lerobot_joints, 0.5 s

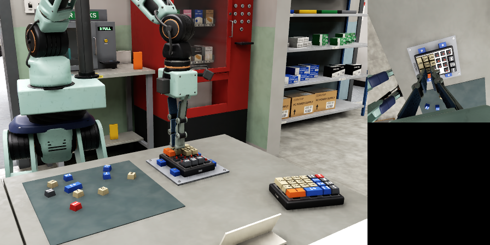R joints -18 39 16 95 -13 48 -59, 490 263 66, 0 0 -100, 99 15 0, 12. Torso joints 371. Camera 1341 -91 385, -88 38 -28, 40 92 0
{"j1.pos": -18.3, "j2.pos": 38.9, "j3.pos": 15.9, "j4.pos": 94.6, "j5.pos": -13.5, "j6.pos": 48.3, "j7.pos": -58.7, "grip.pos": 9, "t1.pos": 371.5}

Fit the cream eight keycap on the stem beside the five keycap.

{"j1.pos": -4.8, "j2.pos": 38.0, "j3.pos": 22.5, "j4.pos": 97.5, "j5.pos": -18.1, "j6.pos": 48.4, "j7.pos": -89.5, "grip.pos": 16, "t1.pos": 371.5}
